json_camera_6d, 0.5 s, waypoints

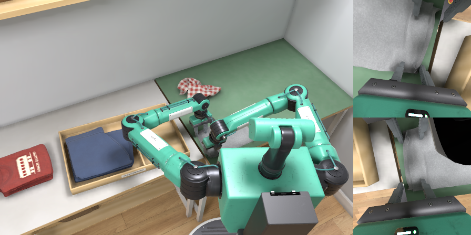R 171 159 1634, -11 51 86, 89 -33 30, 50. L 130 80 1728, 6 76 65, -90 33 -30, 42. Base. Camera 2166, 3 -64 -76
{"right": {"position": [0.171, 0.159, 1.634], "rotation": [-0.435, -0.798, 0.417, 0.894, -0.328, 0.305], "gripper": 0.050}, "left": {"position": [0.130, 0.080, 1.728], "rotation": [0.437, 0.568, -0.697, -0.897, 0.326, -0.297], "gripper": 0.042}, "base": [0.000, 0.000, 0.000]}

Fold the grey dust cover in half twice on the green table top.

{"right": {"position": [0.163, 0.170, 1.652], "rotation": [-0.421, -0.799, 0.430, 0.889, -0.269, 0.371], "gripper": 0.050}, "left": {"position": [0.131, 0.081, 1.729], "rotation": [0.437, 0.568, -0.698, -0.898, 0.325, -0.297], "gripper": 0.042}, "base": [0.000, 0.000, 0.000]}
